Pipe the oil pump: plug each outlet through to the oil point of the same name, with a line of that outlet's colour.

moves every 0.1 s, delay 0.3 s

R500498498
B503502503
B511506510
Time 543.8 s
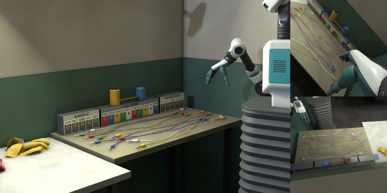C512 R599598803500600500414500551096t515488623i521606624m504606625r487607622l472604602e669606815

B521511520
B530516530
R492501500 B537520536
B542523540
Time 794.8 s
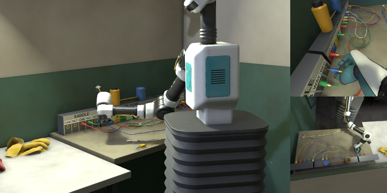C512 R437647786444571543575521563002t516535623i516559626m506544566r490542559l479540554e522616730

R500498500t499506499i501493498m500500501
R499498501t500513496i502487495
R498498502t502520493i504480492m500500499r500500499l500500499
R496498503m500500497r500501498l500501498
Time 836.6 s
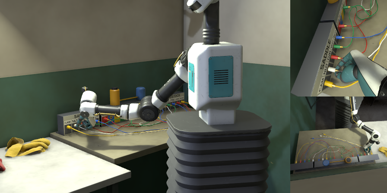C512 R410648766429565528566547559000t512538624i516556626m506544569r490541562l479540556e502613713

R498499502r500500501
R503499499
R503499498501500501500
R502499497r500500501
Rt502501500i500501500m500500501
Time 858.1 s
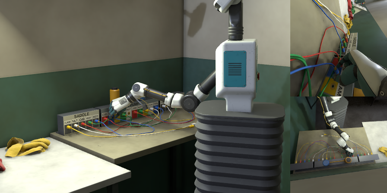C512 R453647809457575550424500435013t515526624i515566625m506544573r490540565l479539559e558615763

R506485493501502500500
R514477488500505500500i499501501
R522471486500510500500i500498500
R527471487500514500500i501497500
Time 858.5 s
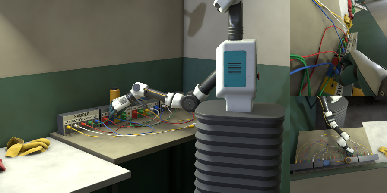C512 R453646809458575551423500436013t515527625i515568625m506543574r490540566l478539559e558615762

R529477490500516500500
R529486494500516500500
R528492496500517500500
R527497498501517500500
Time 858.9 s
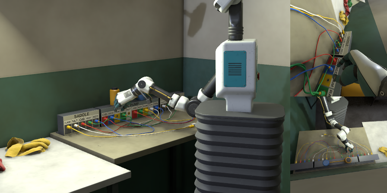C512 R464634804467575558413500451012t515527625i515567626m506543574r490540566l478539559e565622754

R528499500501517500500
R529501500500517500500
R529503501500517499500
R531505501501517499500
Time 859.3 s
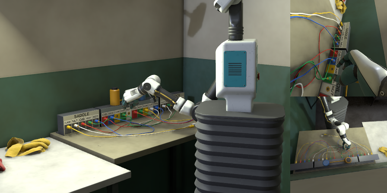C512 R475633803480575564404500471012t515527625i516566626m506543574r490540566l478539559e569626748

R533504502501517500500
R532503501501515500500
R528501500500512500500
R520500499500508499500
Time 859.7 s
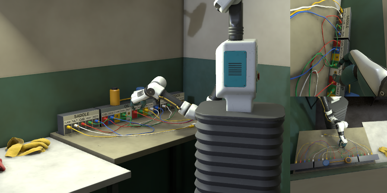C512 R491635805499574567400500499012t515527625i516566626m506543574r490540566l478539559e577630741

R510499499
R502498499
hold
hold
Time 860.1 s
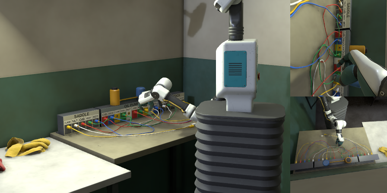C512 R500635805507574566401500511012t515527625i516566626m506543574r490540566l478539559e582632738

hold
B500501500
B504509499
B510520498
B513528498
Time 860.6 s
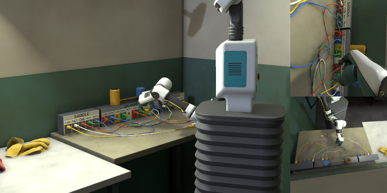C512 R500635805508574566401500511012t515527625i516566626m506543574r490540566l478539559e582632738

B512527498
B507515499
hold
hold
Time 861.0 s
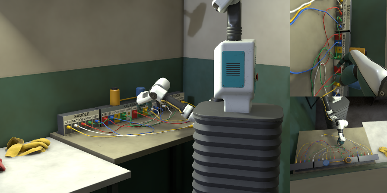C512 R494635798508574566401500511012t515527625i516566626m506543574r490540566l478539559e574632729

hold
hold
hold
hold
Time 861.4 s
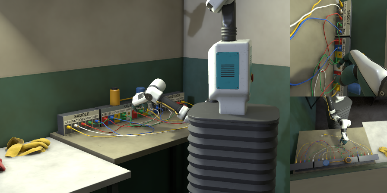C512 R493635797508574566401500511012t515527625i516566626m506543574r490540566l478539559e574632730

hold
hold
hold
hold
